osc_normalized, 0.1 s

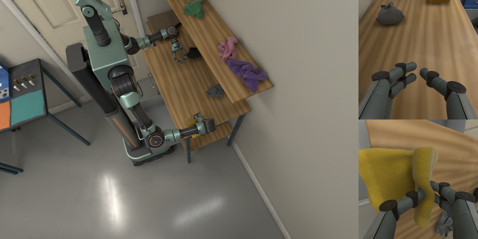R 422 -327 869, -4 57 -82, -6 82 57, 4, tips 0 4 142, 12 24 147, -12 26 146. L 502 183 901, 6 -72 -69, -100 -3 -6, 5, tips 0 11 145, 12 -11 146, -12 -10 147. Base. Camera 159 -882 2148, 10 43 -90, 93 -35 -6

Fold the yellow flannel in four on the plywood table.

[0.000, -0.006, -0.020, 0.015, 0.008, 0.000, 1.00, 0.000, 0.000, 0.000, 0.000, 0.000, 0.000, 0.000, 0.000, 0.000, 0.000, -0.002, 0.000, 0.000, 0.000, 0.000, 0.92, 0.000, 0.000, 0.000, 0.000, 0.000, 0.000, 0.000, 0.000, 0.000, 0.000, 0.000, 0.000]
